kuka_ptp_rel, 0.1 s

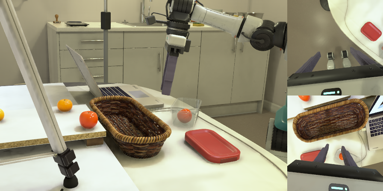R joints -17 106 25 104 98 -91 -93, 405 -482 873, 9 -12 -99, -92 -39 -4, 54. L joints 127 7 -99 72 126 -97 65, 441 -1 998, 0 0 -100, 0 -100 0, 128. Torso joints 198. Camera 1368 -150 1135, -89 -37 -27, -39 92 3

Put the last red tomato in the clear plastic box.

R: PTP_REL {A1 -3.33, A2 2.83, A3 0.88, A4 -4.01, A5 0.31, A6 3.47, A7 -5.34}
L: PTP_REL {A1 -0.03, A2 -0.03, A3 -0.01, A4 -0.08, A5 -0.01, A6 -0.02, A7 -0.04}
